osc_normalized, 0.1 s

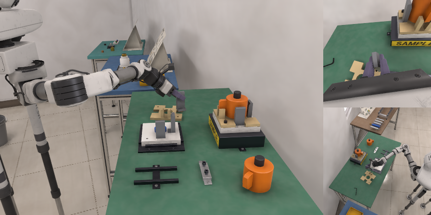R 821 167 119, 71 30 -64, 39 -92 0, 15. Base. Camera 865 -930 559, -11 91 -41, 99 10 -4

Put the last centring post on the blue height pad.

[-0.088, -0.114, -0.005, -0.001, 0.005, -0.068, 0.99, 0.000, 0.000, 0.000]
